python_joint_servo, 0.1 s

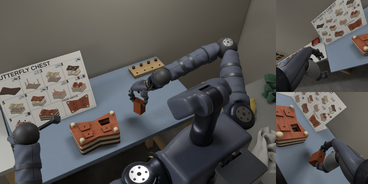R joints 112 38 -107 124 66 -64 75, 480 -67 129, 0 0 -100, 95 32 0, 42, tips 15 16 124, 24 72 125, 6 75 125, -10 43 56, -22 42 51. L joints 87 95 -56 116 87 -85 28, 420 450 252, 0 0 -100, -100 -10 0, 50, tips 15 -14 124, 23 -79 126, 6 -80 125, -10 -41 66, -21 -39 59. Torso joints 668. Base. Camera -297 500 1147, 57 -42 -71, -58 -81 1
right.servo_j([1.947, 0.668, -1.864, 2.164, 1.150, -1.123, 1.313])
right.gripper.move(0.042)
right.move_thumb(0.015, 0.016, 0.124)
right.move_index(0.024, 0.072, 0.125)
right.move_middle(0.006, 0.075, 0.125)
right.move_ring(-0.010, 0.043, 0.056)
right.move_little(-0.022, 0.042, 0.051)
left.servo_j([1.522, 1.651, -0.980, 2.033, 1.518, -1.483, 0.482])
left.gripper.move(0.050)
left.move_thumb(0.015, -0.014, 0.124)
left.move_index(0.023, -0.079, 0.126)
left.move_middle(0.006, -0.080, 0.125)
left.move_ring(-0.010, -0.041, 0.066)
left.move_little(-0.021, -0.039, 0.059)
torso.move(0.668)
base.move(0.000, 0.000, 0.000)

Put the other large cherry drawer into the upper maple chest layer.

right.servo_j([1.968, 0.641, -1.813, 2.206, 1.249, -1.035, 1.137])
right.gripper.move(0.028)
right.move_thumb(0.016, 0.029, 0.123)
right.move_index(0.023, 0.066, 0.124)
right.move_middle(0.006, 0.068, 0.123)
right.move_ring(-0.011, 0.043, 0.055)
left.servo_j([1.520, 1.652, -0.983, 2.032, 1.517, -1.478, 0.481])
left.move_thumb(0.015, -0.015, 0.124)
left.move_little(-0.021, -0.040, 0.059)
torso.move(0.669)
